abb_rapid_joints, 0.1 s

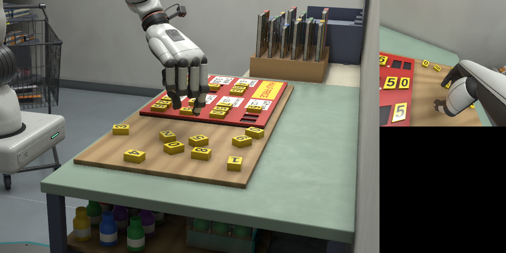R joints -3 0 116 -49 43 51, 620 -33 943, 4 0 -100, 83 -56 4, 28, tips 21 32 177, 21 102 178, 9 62 105, -14 57 94, -30 55 85. Torso joints 396. Base. Camera 949 -1244 1319, -24 91 -33, 96 26 2
MoveAbsJ [-3.2,0.0,115.6,-48.6,42.9,51.3], vmax, fine, tool0;
g_MoveTo 28.4;
Set_thumb [21.0,31.9,176.7];
Set_index [21.3,101.7,178.3];
Set_middle [9.1,61.5,105.0];
Set_ring [-14.2,57.2,93.9];
Set_little [-30.1,55.3,84.6];
Set_torso [396.0];
Set_base [0.0,0.0,0.0];

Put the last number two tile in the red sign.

MoveAbsJ [-0.5,0.2,116.5,-55.0,48.6,60.0], vmax, fine, tool0;
g_MoveTo 28.6;
Set_thumb [21.2,32.2,176.7];
Set_index [21.2,100.9,178.2];
Set_middle [9.0,61.8,105.2];
Set_ring [-14.3,57.6,93.5];
Set_little [-30.2,55.3,84.2];
Set_base [-0.1,0.0,0.0];
